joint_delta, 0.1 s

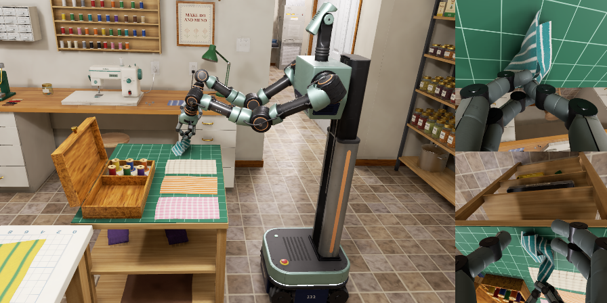R joints 47 2 76 18 -106 -168, 673 -185 977, 27 27 -92, -96 13 -24, 45, tips 0 -31 145, 12 30 147, -12 30 146. L joints 53 -16 56 7 -93 -160, 693 13 951, 22 -34 -91, 97 15 18, 0, tips 0 1 142, 12 -7 145, -12 5 144. Torso joints 699. Base. Camera 602 1663 1582, -7 -92 -40, -100 6 3

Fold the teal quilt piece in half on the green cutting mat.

R500500500500500500499t500500500i500500500m500500500 L498501491481481500500t500488492i500511495m500511494 B500500500
